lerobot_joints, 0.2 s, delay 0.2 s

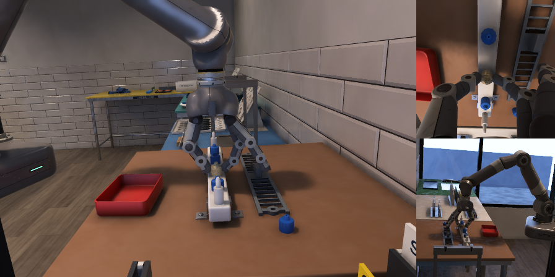R joints -32 28 -13 97 -11 65 -21, 576 212 69, 0 0 -100, 94 34 0, 20, tips 0 -20 177, 30 107 171, 0 23 177, -30 107 170. Torso joints 707. Camera 799 -387 296, -36 90 -25, 93 35 -5
{"j1.pos": -32.4, "j2.pos": 28.0, "j3.pos": -12.9, "j4.pos": 97.3, "j5.pos": -10.7, "j6.pos": 65.1, "j7.pos": -20.7, "grip.pos": 13, "thumb_x.pos": 0.0, "thumb_y.pos": -20.1, "thumb_z.pos": 176.6, "index_x.pos": 30.3, "index_y.pos": 107.0, "index_z.pos": 170.5, "middle_x.pos": 0.0, "middle_y.pos": 22.7, "middle_z.pos": 176.6, "ring_x.pos": -30.3, "ring_y.pos": 107.2, "ring_z.pos": 169.9, "t1.pos": 706.6}

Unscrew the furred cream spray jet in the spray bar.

{"j1.pos": -25.0, "j2.pos": 27.6, "j3.pos": -3.3, "j4.pos": 96.9, "j5.pos": -16.2, "j6.pos": 65.3, "j7.pos": -66.2, "grip.pos": 3, "thumb_x.pos": 0.0, "thumb_y.pos": -3.3, "thumb_z.pos": 169.8, "index_x.pos": 30.3, "index_y.pos": 107.3, "index_z.pos": 170.3, "middle_x.pos": 0.0, "middle_y.pos": 3.3, "middle_z.pos": 169.1, "ring_x.pos": -30.3, "ring_y.pos": 106.4, "ring_z.pos": 170.3, "t1.pos": 705.7}
